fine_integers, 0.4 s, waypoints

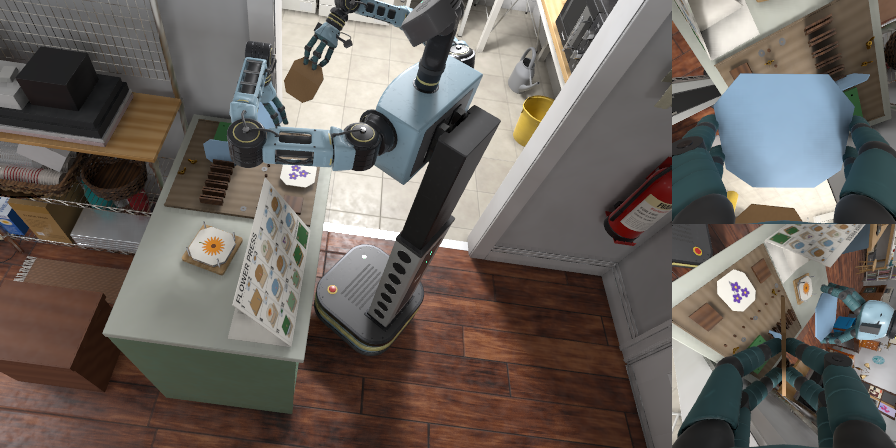R 479 -39 1220, 0 71 -71, 0 71 71, 0, tips 19 -8 130, 19 7 131, -19 7 131, -19 -8 130. L 469 196 1153, 0 0 -100, 99 17 0, 112, tips 19 72 127, 19 -73 127, -19 -73 127, -19 73 127. Base. Camera -329 914 2142, 30 -47 -83, -76 -65 9
47861,-3876,121955,-47,-29005,-11985,0,1854,-751,13014,1857,687,13054,-1857,680,13080,-1857,-765,13046,46870,19635,115276,20215,24034,-56,11170,1861,7240,12737,1857,-7293,12693,-1857,-7299,12688,-1857,7300,12677,0,0,0

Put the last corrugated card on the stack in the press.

47852,-3930,121962,-47,-29006,-11985,48,1854,436,12416,1857,-1207,11957,-1857,-1325,11963,-1857,1150,12002,46790,23314,112650,19947,24272,-65,11170,1861,6670,12992,1857,-6721,12934,-1857,-6311,13084,-1857,6667,12992,-1,-4,-3
